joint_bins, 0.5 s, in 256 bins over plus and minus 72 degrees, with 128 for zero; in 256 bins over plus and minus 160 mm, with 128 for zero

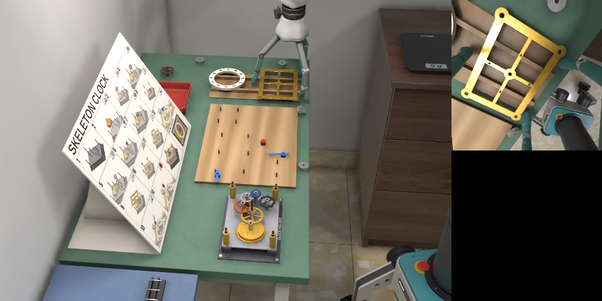R joints 104 85 -112 110 -94 78 40, 409 -405 22, 0 0 -100, -97 25 0, 132, tips 0 -96 199, 53 30 200, -53 30 200. Torso joints 304. Base. Camera 770 931 946, -10 -76 -65, -99 15 -2

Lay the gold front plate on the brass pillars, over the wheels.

128 128 128 128 128 128 128 193 128 129 128 128 128 128 128 128 128 128 128 128 128
